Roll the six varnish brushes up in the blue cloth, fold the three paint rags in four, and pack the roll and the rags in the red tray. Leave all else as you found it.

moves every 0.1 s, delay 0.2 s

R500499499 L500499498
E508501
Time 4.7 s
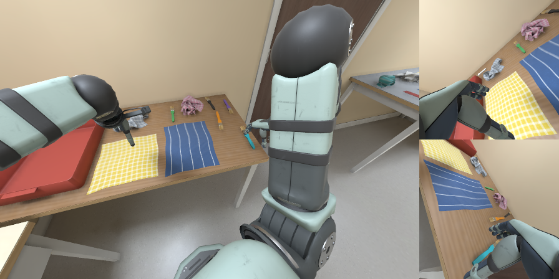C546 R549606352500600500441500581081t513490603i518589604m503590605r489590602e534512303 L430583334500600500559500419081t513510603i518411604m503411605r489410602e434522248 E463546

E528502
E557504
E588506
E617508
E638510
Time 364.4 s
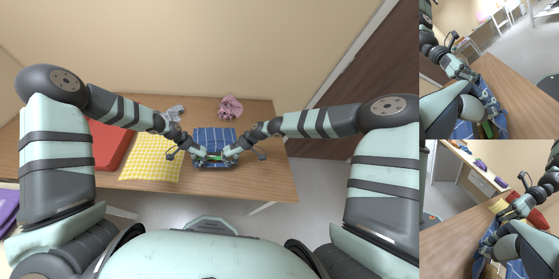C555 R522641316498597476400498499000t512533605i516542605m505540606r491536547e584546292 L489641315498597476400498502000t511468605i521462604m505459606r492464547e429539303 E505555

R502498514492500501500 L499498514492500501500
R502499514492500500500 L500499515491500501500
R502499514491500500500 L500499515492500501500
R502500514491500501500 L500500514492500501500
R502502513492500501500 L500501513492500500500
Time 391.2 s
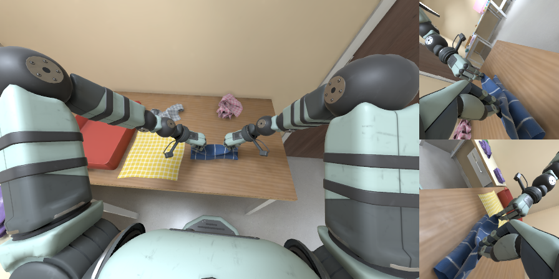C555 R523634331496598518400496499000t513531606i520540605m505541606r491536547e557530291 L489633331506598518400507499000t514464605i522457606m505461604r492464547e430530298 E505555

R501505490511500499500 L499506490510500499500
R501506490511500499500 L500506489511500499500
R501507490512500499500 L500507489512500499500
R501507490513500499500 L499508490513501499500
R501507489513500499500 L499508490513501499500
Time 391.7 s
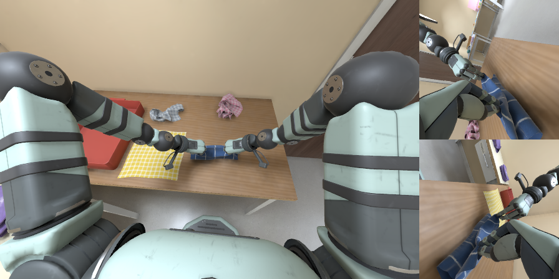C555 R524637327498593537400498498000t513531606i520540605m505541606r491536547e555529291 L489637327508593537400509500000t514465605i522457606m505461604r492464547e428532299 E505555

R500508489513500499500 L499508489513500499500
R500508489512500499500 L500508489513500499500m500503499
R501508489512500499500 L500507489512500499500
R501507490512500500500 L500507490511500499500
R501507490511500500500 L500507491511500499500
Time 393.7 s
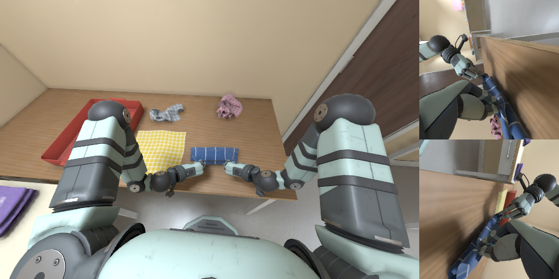C555 R524645316501567574400503498000t513531606i520540605m505541606r491536547e569551299 L488645316512567574401511505000t514465605i521457606m505461604r492464547e435566312 E505555

R500499498 L499500498
hold
hold
hold
hold
hold
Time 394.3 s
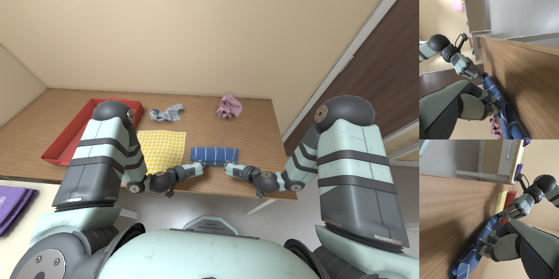C555 R524645315501567574400503498000t513531606i520540605m505541606r491536547e570552300 L488645316511567574401511505000t514465605i521457606m505461604r492464547e437566312 E505555

R500500500
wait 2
R501500498 L499500498
R502500498499500500500t500509497i500499499m500498498r500500501 L498500498499500500500t499494498i498503499m500498500r500501502
R503500498t500497499i501511502m500510500r500499504 L497500498t499506499i499492500m501487501r500502505
R503500498499500500500t500487499i501519501m500518500r500498508 L497500498t498517500i500483500m501479501r500501506
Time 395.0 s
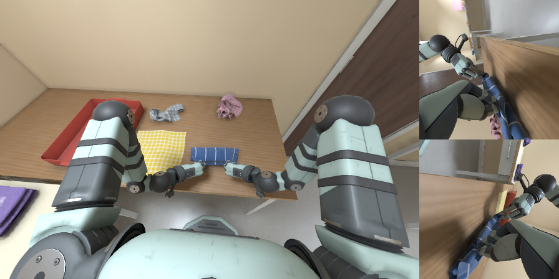C555 R525645315501567574400503498000t513531606i520540605m505541606r491536547e570552300 L488645315511567574401511505000t514465605i521457606m505461604r492464547e437566312 E505555

R503500498t500484499i500518500m499519500 L497500498t498520500i500483500m500478501r500500506e494498500
R503500498499500500500i500515498m500513499 L497500498499500500500i499487499r500501505e493496499
R503500498r500500502 L497500498t500507499m500494500r500501503e491496499
R503499498499500500500t500498500 L497500497499500500500t500502500m500499500e491496499
R503499497m500501500 L497499497e491496499
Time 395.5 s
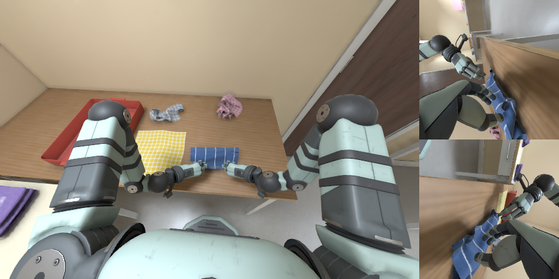C555 R526646315501569573400503498029t513518604i520558606m505560605r491534554e571552299 L486646315511568572401511505031t512482605i521439606m505438605r492465554e435565312 E505555

R503500497499500500500 L497499498499500500500e491495498
R503500497 L497500498e490496498
R503499497499500500500 L497499497499500500500e492496498
R502499496497500500500 L497498496497500500500e495491498
R502498495495500500500 L497498496495500501500e497485497
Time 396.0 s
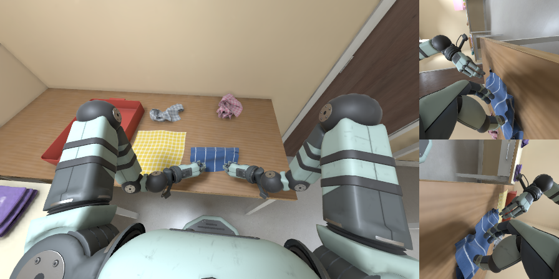C555 R528646314501570571400503498034t513516604i520563605m506562605r491534555e572551299 L484646314511569571401511505034t512484605i520437605m505437605r492466556e429564311 E505555

R503495493493500501500 L497495494493500501500e498479495
R503492491492500501500 L496493491492500501500e501473496
R502490491491500501500 L497491491491500501500
R502489493489500501500 L498489493489500500500
R502488497487500501500 L498488496487500501500
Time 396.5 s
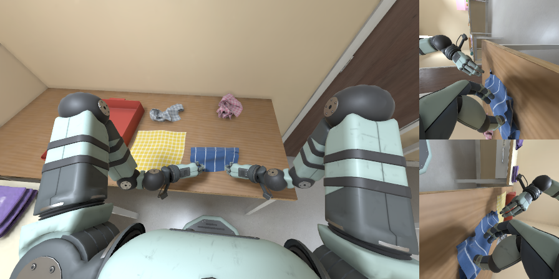C555 R529644311500577564400501498034t513516604i520563605m505562605r491534555e569544297 L483644312510576564401510503034t512484605i520437605m505437605r492466556e427556309 E505555

R502487499485500501500 L499486499485500501500
R501485500484500501500 L499484500484500501500
R501484500485500501500 L499484500484500502500
R501489499490500501500 L499490499490500502500
hold
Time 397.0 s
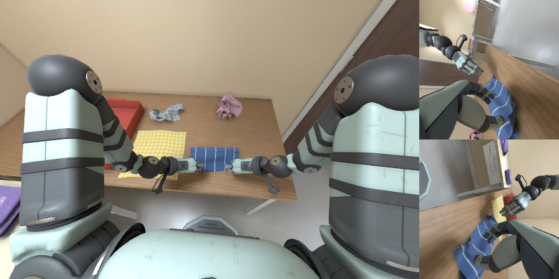C555 R530638309498591542400499498034t513516604i520563605m505562605r491534555e560528290 L482638310509590542400510501034t512484605i520437605m505437605r492466556e439533302 E505555

hold
R499500500
hold
Rt500497501i499504501m500502501r500499501
Rt500489502i499512502m499509502r500498512
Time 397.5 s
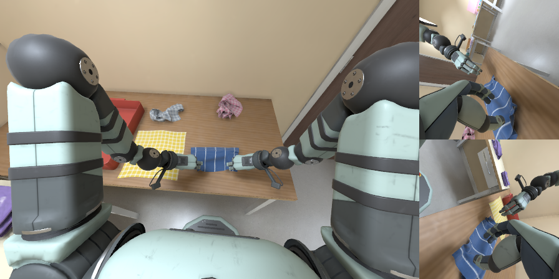C555 R530635309498594534400498499034t513516604i520563605m505562605r491534555e558525288 L481636310508594534400508500034t512484605i520437605m505437605r492466556e444527298 E505555

Rt500481500i498519500m499518501r499507532
Rt500478498i498519499m498522500r498538544
Rt500484497i498514497m499518498r498552534
Ri499508498r499544514
Rr500525500
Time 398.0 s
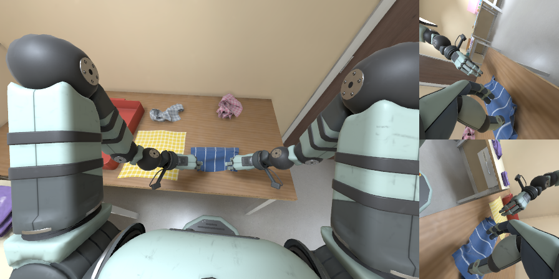C555 R530635309497594534400498499069t513499605i519581606m504579607r490541589e558525288 L481635310508594534400508500034t512484605i520437605m505437605r492466556e444527299 E505555

Rr500512498
Rr500506499
hold
Lt500502500i500497501m500499500
Lt500510501i500488502m500493501r500501510
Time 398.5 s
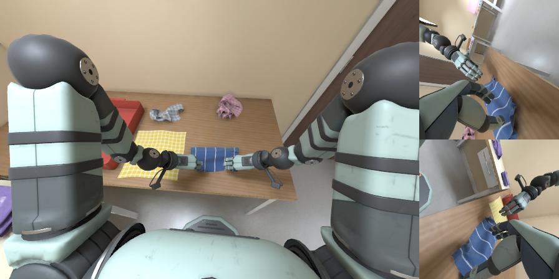C555 R530635309497594534400498499081t513490603i518589604m504589605r489590602e558525288 L481635310508594534400508500034t512484605i520437605m505437605r492466556e444527299 E505555

Lt500519500i499480500m499483501r499492532
Lt500522498i498480498m498477500r498468544
Lt500517497i498485497m498480499r498446534
Lm499489499r499458516
Lr499472501
Lr500488498
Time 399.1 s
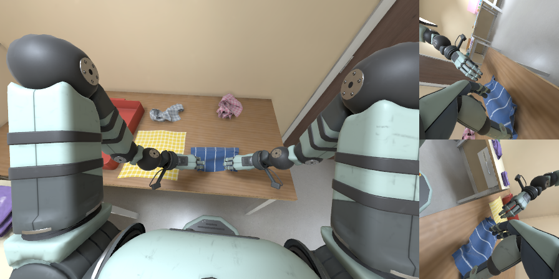C555 R530635309497594534400498499081t513490603i518589604m504589605r489590602e558525288 L481635310508594534400508500079t512506604i518414605m504415606r490439601e444527299 E505555

hold
hold
hold
R499499502499505501500 L501499503498496499500
R498499506497509502500 L501499507497491498500
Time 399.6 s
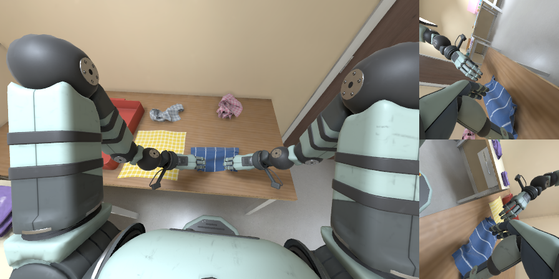C555 R530635309497594534400498499081t513490603i518589604m504589605r489590602e558525288 L481635310508594534400508500081t512510603i518411604m503411605r490410602e444527299 E505555

R498499508497511502500 L501499508496489498500
R498499508497513502500 L501499508496489499500
R498499509496514502500 L502498509496488499500
R498499509496514503500 L502498509495487498500
R497499509496514503500 L502499510495487498500
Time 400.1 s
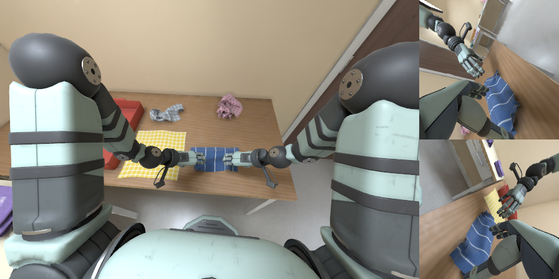C555 R529635312500595530401495515081t513490603i518589604m504589605r489590602e557525288 L482635313505595530402510485081t512510603i518411604m503411605r490410602e446526298 E505555

R497499509496515503500 L502500510495486498500
R497499510496516503500e487500500 L502499510495486498500
R497499510495516503500 L502499510495486498500
R496499510495516503500 L503499510495485498500
R496499510495516503500 L503499510495484498500
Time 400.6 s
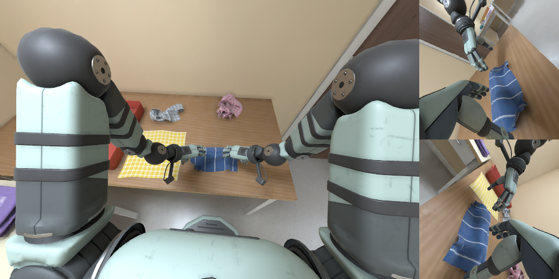C555 R528635318502598521410492543081t513490603i518589604m504589605r489590602e553524287 L483635319502598521409511459081t512510603i518411604m503411605r490410602e451524297 E505555

R497500510496517504500 L502500510495484497500
R497500510496516504500 L503500510495484496500
R497502510495516504500e495501500 L503501510495483497500
R497502510496516504500e501501501 L503502509495483497500e516500496
R497503509496515503500e500502502 L505503508496483497500e507501499
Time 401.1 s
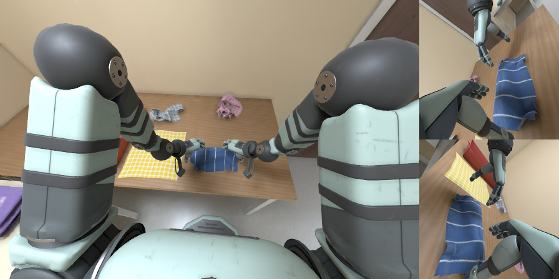C555 R526635324500599512428492569081t513490603i518589604m504589605r489590602e546524286 L484635325502599512426510434081t512510603i518411604m503411605r490410602e460523294 E505555

R497504508496515503500e500503502 L505503508496483497500e502501501
R496505509496515503500e502504504 L504504508496484497500e502503501
R497505509496514503500 L504505508496484497500e507504501
R497505508497513503500 L505505507496485497500e506505502
R497505507497513503500 L505505506497486497500e502506504
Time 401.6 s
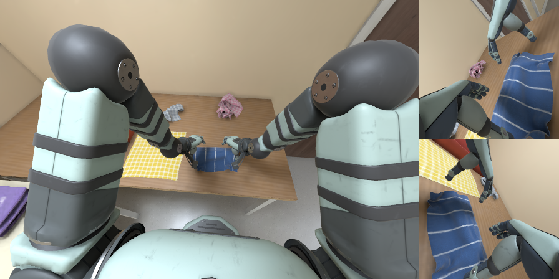C555 R524638329496600504452494587081t513490603i518589604m504589605r489590602e546525287 L487637330505600505451507413081t512510603i518411604m503411605r490410602e464523293 E505555

R497505506497513503500e501506505 L504505506497486497500e503506505
R497505506497512503500e508507507 L504505505497487497500e502507505
R498505506497511503500e504507506 L505505505497488498500e498507507
R498505505498509502500 L504505504497489498500e499507506
R498503502499506501500 L502503502498493499500
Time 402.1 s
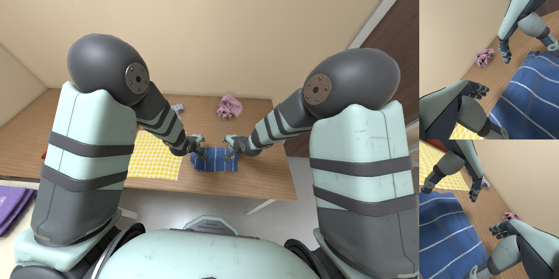C555 R522641333491600500475498597081t513490603i518589604m504589605r489590602e546527289 L489641334510599500476502403081t512510603i518411604m503411605r490410602e467526295 E505555

hold
hold
hold
hold
hold
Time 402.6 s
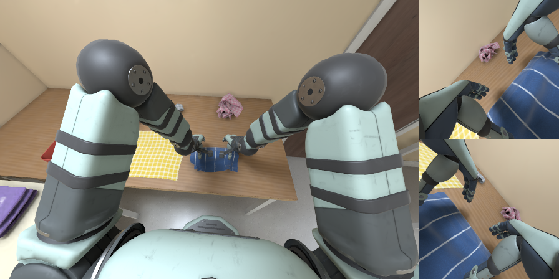C555 R521642335488599499484500599081t513490603i518589604m504589605r489590602e545529290 L490642335512599498487500401081t512510603i518411604m503411605r490410602e467527296 E505555

hold
hold
R500499499
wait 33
R500503499 L500503499
R500507500 L500507499
R500509500499499501500 L500510500
R500510500 L500510500
R500509500 L500509500501501500500
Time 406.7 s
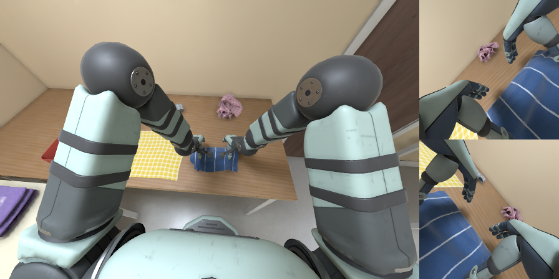C555 R521644335489599499484499599081t513490603i518589604m504589605r489590602e544530291 L490644335512599498487500401081t512510603i518411604m503411605r490410602e467529297 E505555

R500508499 L500508499
R500504499
R500501499 L499501499
hold
hold
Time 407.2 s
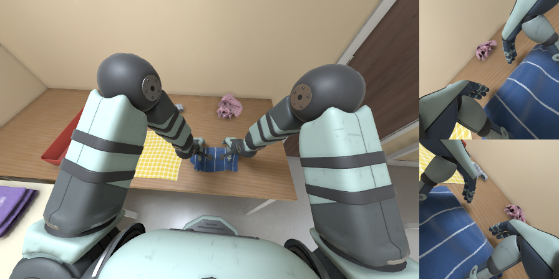C555 R521648335488599497483500599081t513490603i518589604m504589605r489590602e545534293 L490649335512599499486500401081t512510603i518411604m503411605r490410602e468533299 E505555

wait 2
R500501499 L501501499
R499503499 L501503499
R499505499 L500504500
R500505500 L500504500
R500504499 L500504499499500499500
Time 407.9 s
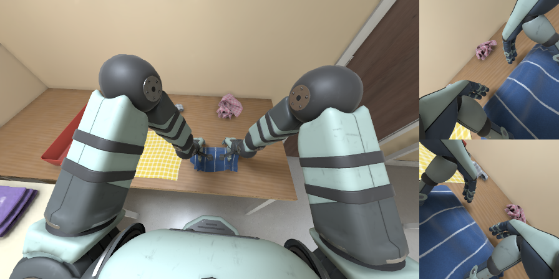C555 R521649335488599497483500599081t513490603i518589604m504589605r489590602e545535294 L491649335512599499486500401081t512510603i518411604m503411605r490410602e468534300 E505555

R500504499 L500505499
R500505499 L500505499
R500505499501501500500 L500504499
R500504499 L500504499
R500504499 L500504499
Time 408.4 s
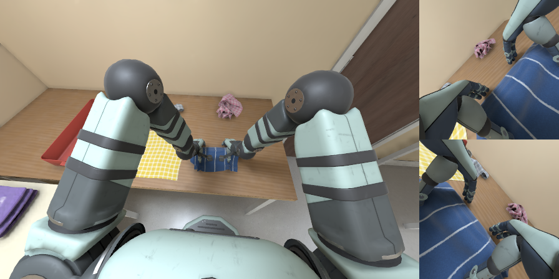C555 R521652336488599498483500599081t513490603i518589604m504589605r489590602e545538295 L491652335513599498486499401081t512510603i518411604m503411605r490410602e468536301 E505555

L500503499500499500500
hold
R500500499
hold
L500499499
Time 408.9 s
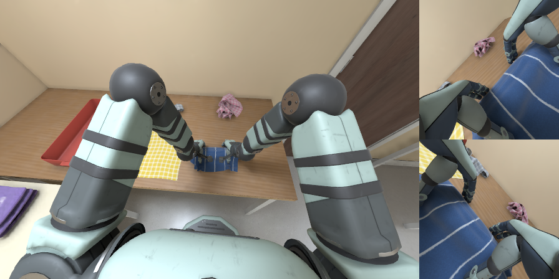C555 R521654336488599498484500599081t513490603i518589604m504589605r489590602e544539296 L490654335513599498487500401081t512510603i518411604m503411605r490410602e468538302 E505555

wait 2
Rt500507501i500495501m500497500r500498500 Lt500492502i500506501m500501500r500503500
Rt500510501i500491501m500494500r500495500 Lt500489502i500509502m500504500r500506500
Rt500509501i500492501m500494500 Li500508501r500506500
Rt500507500i500494500m500494500r500495500 Lt500494500i500505500m500504500r500506500
Rt500506500i500495500m500494500r500495500 Lt500496500i500504500m500504500r500506500
Rt500506500i500495500m500494500r500495500 Lt500496500i500504500m500504500r500506500
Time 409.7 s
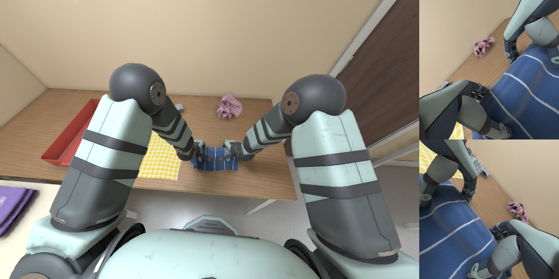C555 R521654336488599498484500599072t513498604i517581605m504584605r489586602e544539296 L491654335513599498487499401072t512501605i518419606m503414605r490415602e468538302 E505555

Rt500507500i500494500m499494500r500495500 Lt500495500i500505500m500505500r500506500
Rt500507500i500494500m499494500r500495500 Lt500495500m500505500r500506500
Rt500506500i500494500m500495500r500495500 Lt500496500i500504500m500505500r500506500
Rm500495500r500495500 Lt500496500i500505500m500505500r500506500
Rt499501500i500499500m500495500r500495500 Lm500505500r500505500
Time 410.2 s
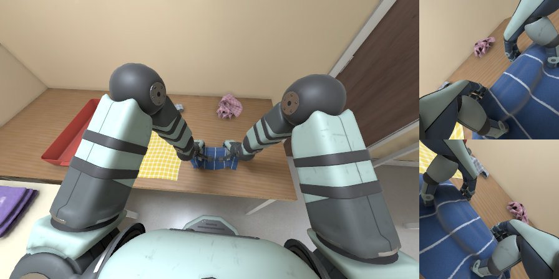C555 R521654336488599498484500599057t513506604i517575605m503575605r490578602e544539296 L491654335513599498487499401060t512496605i517425605m504421605r490424602e468538302 E505555

Rm500495500r500495500 Lm500505500r500505500
Rr500495500 Lt500495500i500505500m500505500r500505500
Rt499502500m500495500r500495500 Li500505500m500505500r500505500
Rt500502500r500495500 Lt501500500i500505500m500505500r500505500
Rm500495500r500495500 Li500505500m500505500r500505500
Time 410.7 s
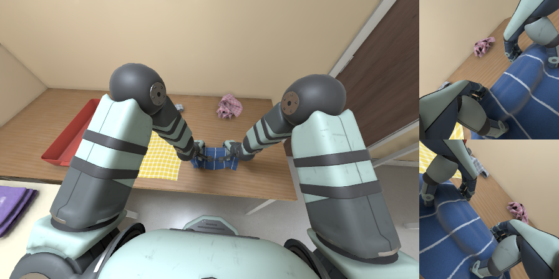C555 R521654335488599498484500599057t513504604i517575605m503572605r490570602e544539296 L491654335513599498487499401055t512495604i518427605m504428605r490432602e468538302 E505555

Rt500502500m500495500r500495500 Lt500499500i500505500m500505500r500505500
Rm500495500r500495500 Lt499498500i500505500m500505500r500505500
Rm500495499r500495500 Lt499498500i500505500m500506499r500505500
Rm500494499r500494500 L500499499i500505500m500506499r500505500
Rt499503500 Li500505500m500506500r500505500
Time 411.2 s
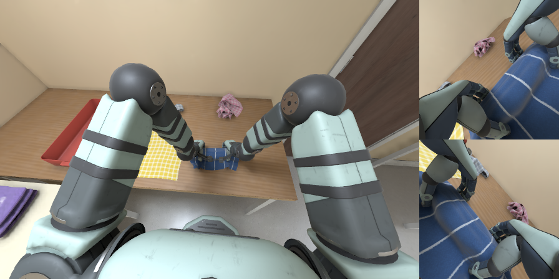C555 R521654335488599498484500599057t513502604i517574605m503569606r490566603e544539296 L491654335513599498487499401054t513499604i518431605m504433606r490437602e468538302 E505555

Rm500495500r500499499 Lt500497501i500505500r500506500
Rt499505501i500498501m500499500r500500499 Li500505500m500506500
Rt500509500i500496500m500498499 Lt500497501i500505500m500507499r500507499
Rt500514500i500494500m500497499r500498500 Lt500498501i500506500m500507499r500507499
Ri500495500r500498500 Li500507500m500507499r500507499
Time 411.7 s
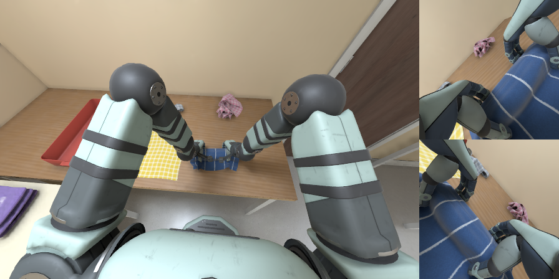C555 R521654335488599498484500599058t513500604i517574605m503568606r489565602e544539296 L491654335513599498487499401054t513503604i518435606m504438606r490441603e468538302 E505555

Rt501514500i500496500m500495499 Lt499497501i500507500m500507499r500507499
Lt499497501i500508499m500507499r500507499
Ri500496500 Li500509499m500507499r500506499
Li500509499m500507499r500506499
R500499499r501498499 Lt500494502i500503499m500507499r500506500
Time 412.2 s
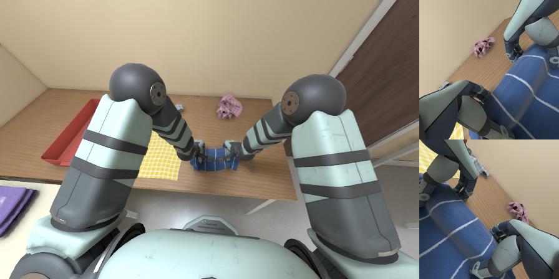C555 R521654335488599498484500599055t513502604i518570605m503569605r489567603e544539296 L491654335513599498487500401055t513509603i518440606m503443606r489447603e468538302 E505555

Lm500508499r500506500
Lt499493502m500508499r501507499
Rr500499500 Lt499489503i500505499m500504498r501502499
Lt499485504i500507499m500504497
Lt499482504i500509498m500505497
